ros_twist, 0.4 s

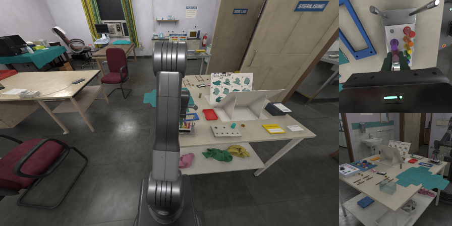R 511 -136 78, 0 0 -100, -99 12 0, 17. Base. Head -4 40. Camera -84 -6 674, 76 -5 -64, -7 -100 0

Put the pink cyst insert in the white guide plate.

twist: {linear: {x: 0.000, y: 0.000, z: 0.000}, angular: {x: 0.00, y: 0.00, z: 0.00}}
gripper: {position: 0.032}
cmd_vel: {linear: {x: 0.000, y: 0.000}, angular: {z: 0.000}}
head: {pan: 0.00, tilt: 0.00}
